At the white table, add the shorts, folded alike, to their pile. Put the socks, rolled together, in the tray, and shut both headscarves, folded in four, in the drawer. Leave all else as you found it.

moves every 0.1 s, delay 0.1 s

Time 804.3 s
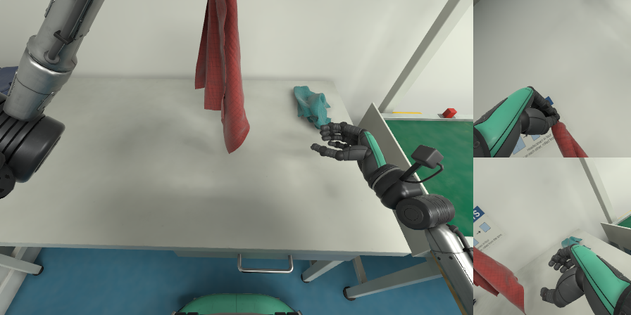C551 R550588336420525554555495583044t515517624i521577626m504577625r487578622l472580609e591592207 L498503368507560580493580441000t513453623i521451625m503449626r488453622l472451610e428549299 E500546

R485499500507512514500 L507488502502494499500
R486499501507511513500 L506488501502494500500
R488500501506509510500 L505490501501495500500
R492500500504505507500 L504493501501497500500
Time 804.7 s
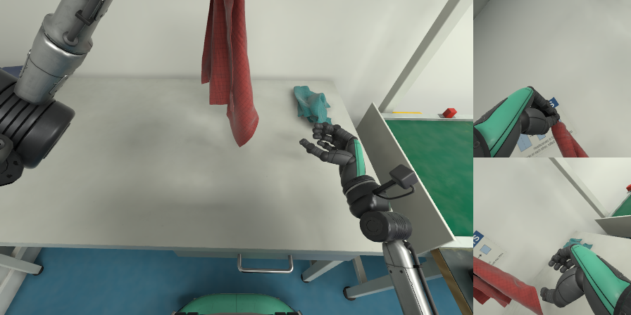C551 R545587336427505568568499573044t515517624i521577626m504577625r487578622l472580609e569598203 L500499369501558582499582442000t513453623i521451625m503449626r488453622l472451610e433545302 E500546

hold
hold
R500500500500500500500
hold
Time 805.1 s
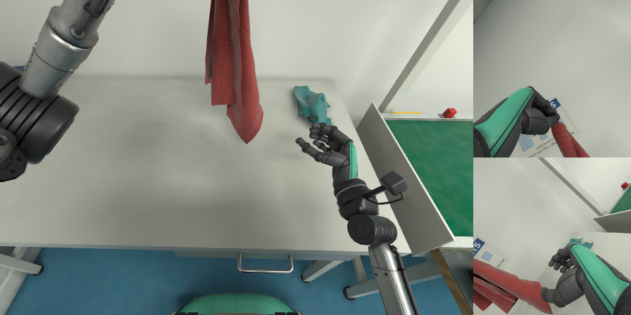C551 R544587336429500570570500571044t515517624i521577626m504577625r487578622l472580609e563599202 L501497369500557582500582443000t513453623i521451625m503449626r488453622l472451610e435543302 E500546

hold
hold
hold
hold
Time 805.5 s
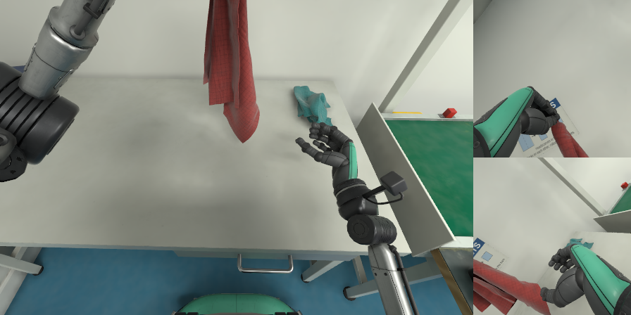C551 R544587336429500570570500571044t515517624i521577626m504577625r487578622l472580609e563599202 L501498369500557582500582443000t513453623i521451625m503449626r488453622l472451610e435543302 E500546

hold
hold
hold
hold
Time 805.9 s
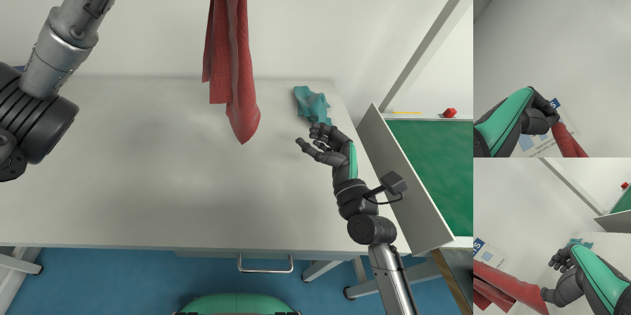C551 R544587336429500570570500571044t515517624i521577626m504577625r487578622l472580609e563599202 L501498369500557582500582443000t513453623i521451625m503449626r488453622l472451610e435543302 E500546

hold
hold
hold
hold
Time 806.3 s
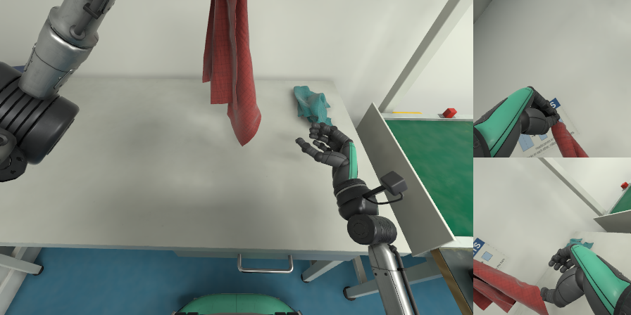C551 R544587336429500570570500571044t515517624i521577626m504577625r487578622l472580609e563599202 L501498369500557582500582443000t513453623i521451625m503449626r488453622l472451610e435543302 E500546

hold
hold
hold
hold
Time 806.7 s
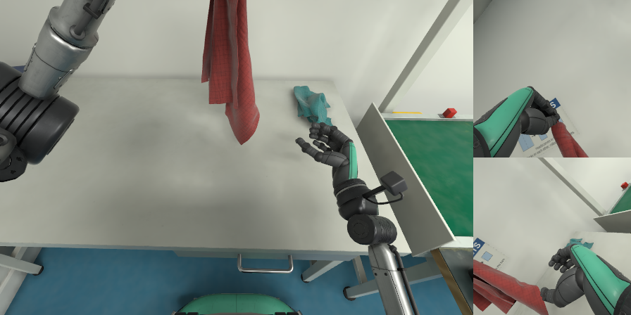C551 R544587336429500570570500571044t515517624i521577626m504577625r487578622l472580609e563599202 L501498369500557582500582443000t513453623i521451625m503449626r488453622l472451610e435543302 E500546

hold
hold
hold
hold
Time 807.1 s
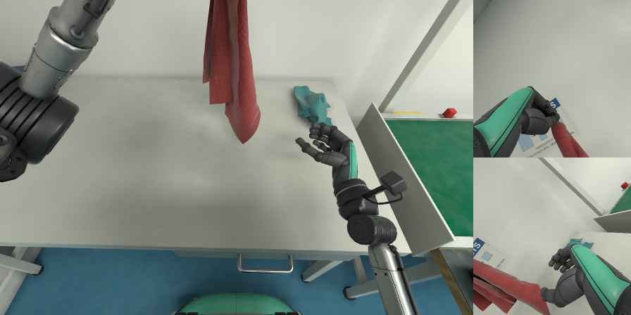C551 R544587336429500570570500571044t515517624i521577626m504577625r487578622l472580609e563599202 L501498369500557582500582443000t513453623i521451625m503449626r488453622l472451610e435543302 E500546

hold
hold
hold
hold
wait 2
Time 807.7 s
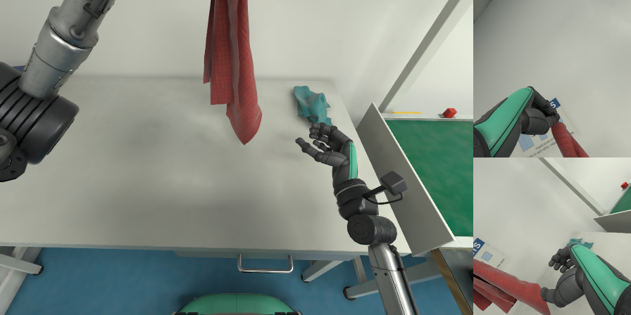C551 R544587336429500570570500571044t515517624i521577626m504577625r487578622l472580609e563599202 L501498369500557582500582443000t513453623i521451625m503449626r488453622l472451610e435543302 E500546

hold
hold
hold
hold
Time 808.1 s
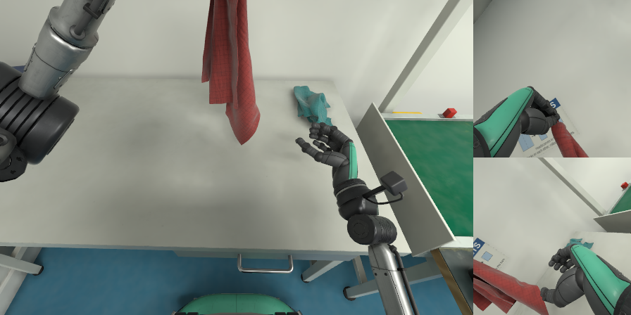C551 R544587336429500570570500571044t515517624i521577626m504577625r487578622l472580609e563599202 L501498369500557582500582443000t513453623i521451625m503449626r488453622l472451610e435543302 E500546

hold
hold
hold
hold
hold
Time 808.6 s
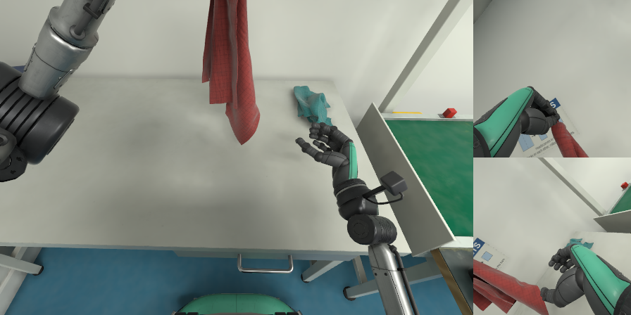C551 R544587336429500570570500571044t515517624i521577626m504577625r487578622l472580609e563599202 L501498369500557582500582443000t513453623i521451625m503449626r488453622l472451610e435543302 E500546

hold
hold
hold
hold
Re503500500
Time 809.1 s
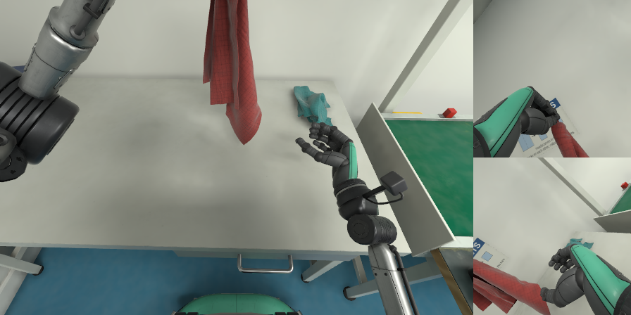C551 R544587336429500570570500571044t515517624i521577626m504577625r487578622l472580609e563599202 L501498369500557582500582443000t513453623i521451625m503449626r488453622l472451610e435543302 E500546

Re510499501
Re517498501
Re519497501
Re518497502
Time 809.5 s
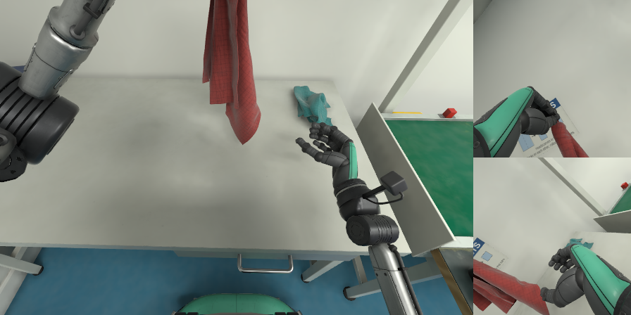C551 R544587336429500570570500571044t515517624i521577626m504577625r487578622l472580609e566599202 L501498369500557582500582443000t513453623i521451625m503449626r488453622l472451610e435543302 E500546

Re517498502
Re516498502
Re516497503
Re516496503
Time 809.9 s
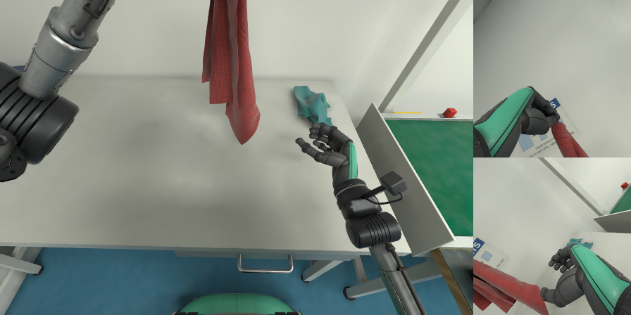C551 R544587336429500570570500571044t515517624i521577626m504577625r487578622l472580609e573598203 L501498369500557582500582443000t513453623i521451625m503449626r488453622l472451610e435543302 E500546

Re517496503
Re518496504
R500500500e520495505
Re523493506
